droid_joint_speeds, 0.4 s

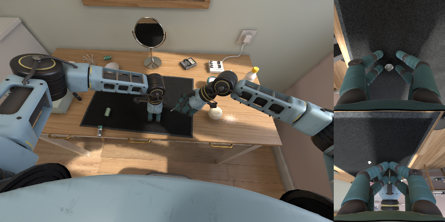R joints 58 43 -78 106 -96 57 55, 432 -26 101, 1 57 -82, -100 1 0, 0, tips 19 -7 131, 19 6 130, -19 8 131, -19 -8 131. L joints 80 27 -110 95 -103 70 73, 432 95 21, 0 7 -100, 100 0 0, 26, tips 19 22 131, 19 -21 131, -19 -22 131, -19 22 131. Torso joints 685. Base. Head 6 60. Camera 120 5 618, 49 5 -87, 10 -100 0

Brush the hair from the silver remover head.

[0.00, 0.00, 0.00, 0.00, 0.00, 0.00, 0.00, 1.00, 0.000, 0.000, 0.000, 0.000, 0.000, 0.000, 0.000, 0.000, 0.000, 0.000, 0.000, 0.000, 0.05, 0.02, 0.03, 0.06, 0.03, 0.05, 0.01, 0.75, 0.000, 0.000, 0.000, 0.000, 0.000, 0.000, 0.000, 0.000, 0.000, 0.000, -0.003, 0.000, 0.000, 0.000, 0.000, 0.000, 0.00, 0.00]
